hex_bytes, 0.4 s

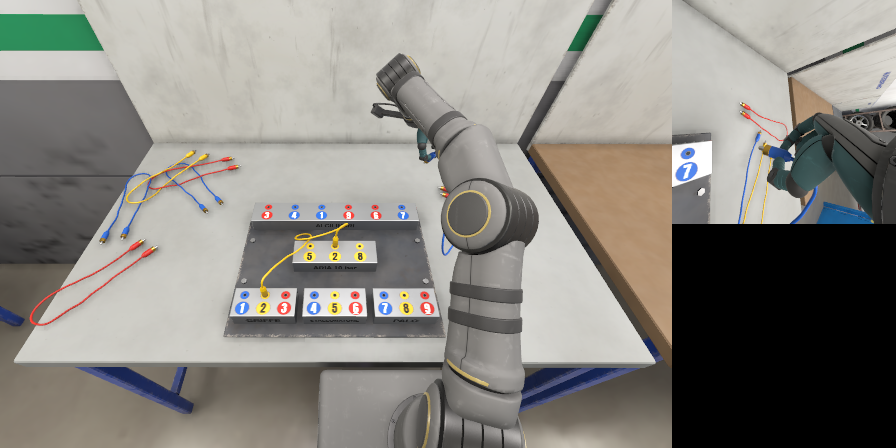R 221 438 558, 16 93 -33, 82 6 57, 4, tips 15 27 90, 16 48 92, 5 38 53. Base. Head 0 50. Camera 650, 0 77 64, 100 0 0

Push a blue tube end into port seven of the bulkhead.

9F079FA5962550D4B7FFF800800800800800800800800800800800800800800
